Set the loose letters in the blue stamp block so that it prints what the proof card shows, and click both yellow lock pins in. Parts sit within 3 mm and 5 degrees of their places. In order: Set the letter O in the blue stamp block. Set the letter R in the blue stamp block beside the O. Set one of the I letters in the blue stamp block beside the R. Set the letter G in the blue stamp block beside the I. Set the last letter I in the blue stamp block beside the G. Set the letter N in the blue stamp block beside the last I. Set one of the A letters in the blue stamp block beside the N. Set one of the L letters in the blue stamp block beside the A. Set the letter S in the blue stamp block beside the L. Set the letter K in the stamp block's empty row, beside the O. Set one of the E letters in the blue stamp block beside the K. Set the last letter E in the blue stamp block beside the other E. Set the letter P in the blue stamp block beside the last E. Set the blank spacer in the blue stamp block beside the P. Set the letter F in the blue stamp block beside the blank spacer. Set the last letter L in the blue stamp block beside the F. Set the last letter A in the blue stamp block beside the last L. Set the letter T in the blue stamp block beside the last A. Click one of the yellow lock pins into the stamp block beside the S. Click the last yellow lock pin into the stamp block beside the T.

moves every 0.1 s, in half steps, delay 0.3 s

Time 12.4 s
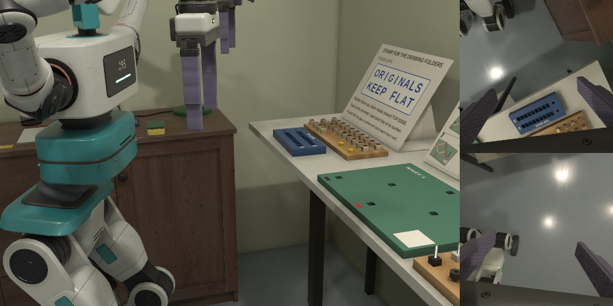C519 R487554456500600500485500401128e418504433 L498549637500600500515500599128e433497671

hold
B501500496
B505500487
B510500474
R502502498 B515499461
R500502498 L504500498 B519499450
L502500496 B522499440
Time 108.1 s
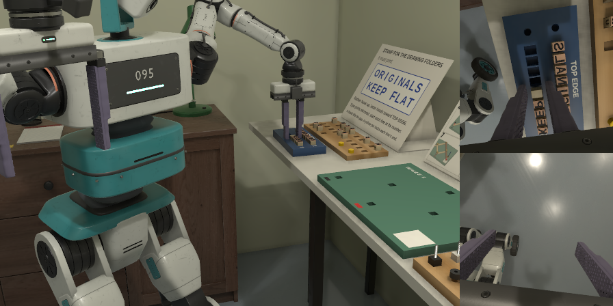C519 R440553407500600500430500429128e371504430 L546616620501600500598499519030e484515646

L534464494
L565472488
L591486484
L603496481500498502500
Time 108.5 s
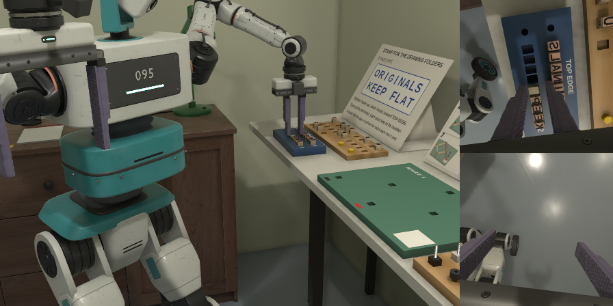C519 R440553407500600500430500429128e371504430 L548612620501600501598499519030e484514646

L605500481500498500500
L603500481
L605500481
L607500481
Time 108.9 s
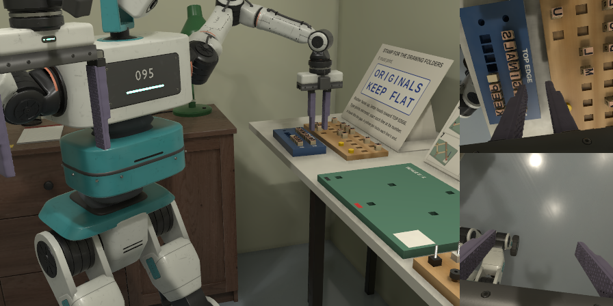C519 R440553407500600500430500429128e371504430 L568609616499600500598501520030e500519644

L595504484502498498500
L575510489
L552512493
L530512496
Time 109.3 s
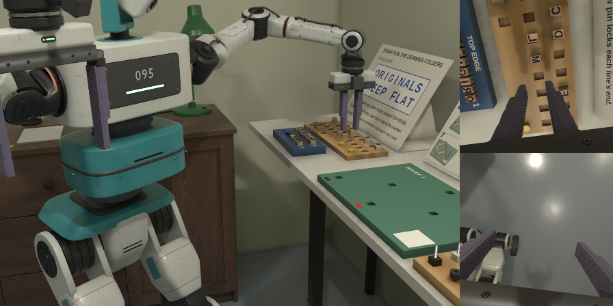C519 R440553407500600500430500429128e371504430 L591609612499600500598501520030e520529639

L514510499500500498500
L506504500
hold
hold
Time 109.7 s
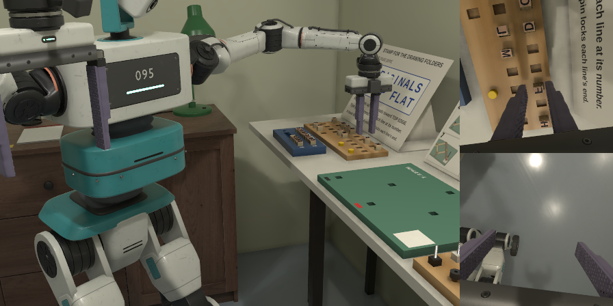C519 R440553407500600500430500429128e371504430 L601612610500600500598500521030e530540633

L500516500
L500530500
L500526500
L500512502
hold
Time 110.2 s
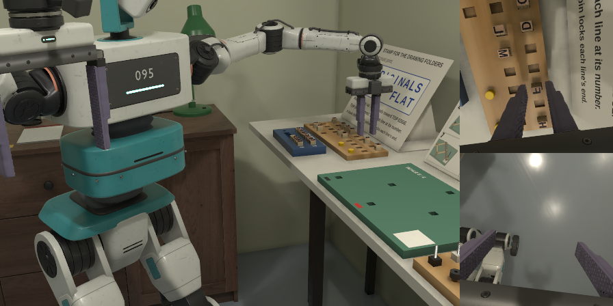C519 R440553407500600500430500429128e371504430 L601613610500600500598500521030e530540633

L502500500
L502500500500498500470
hold
hold
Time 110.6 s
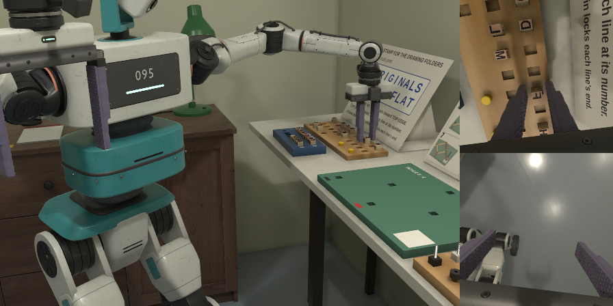C519 R440553407500600500430500429128e371504430 L601617611500600500598500521030e530540633

hold
hold
hold
L500498500
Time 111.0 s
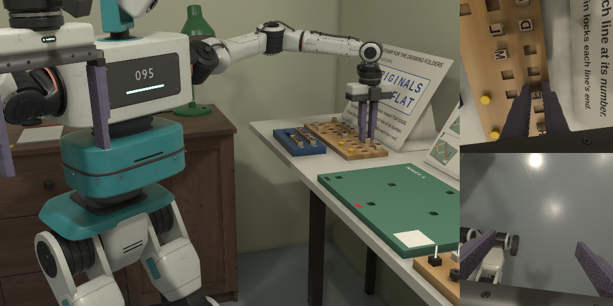C519 R440553407500600500430500429128e371504430 L602617611500600500598500522016e530540633

L500488500
L498474500
L492464501
L480460505
L457466511500502500500
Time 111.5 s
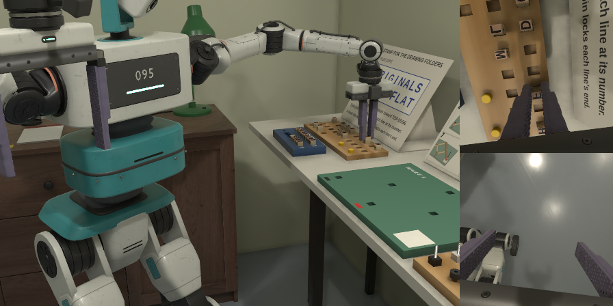C519 R440553407500600500430500429128e371504430 L602615611500600500598500522016e530540633

L431476519
L415486522
L409496522
L409500522
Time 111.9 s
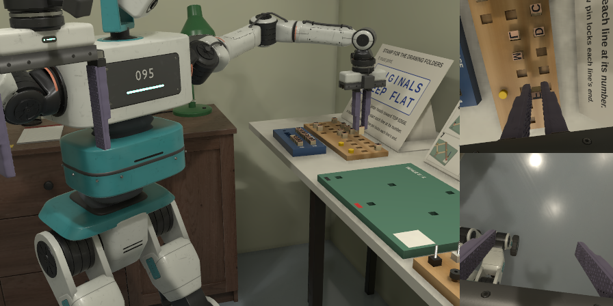C519 R440553407500600500430500429128e371504430 L595607612501600501598499521016e525534636

L411500522
L411500522498502502500
L411500522e417480518
L411500522500502502500
